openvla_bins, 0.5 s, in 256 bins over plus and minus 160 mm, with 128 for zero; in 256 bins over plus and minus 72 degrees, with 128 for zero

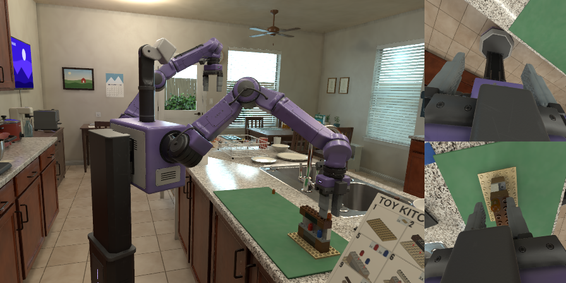R 373 227 918, -3 98 18, -95 3 -31, 36. L 0 -272 1492, -3 98 18, 66 15 -74, 94. Base. Camera 523, 3 -98 -18

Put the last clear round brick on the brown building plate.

120 112 213 128 117 126 99 128 128 128 128 128 128 255 128 128 128
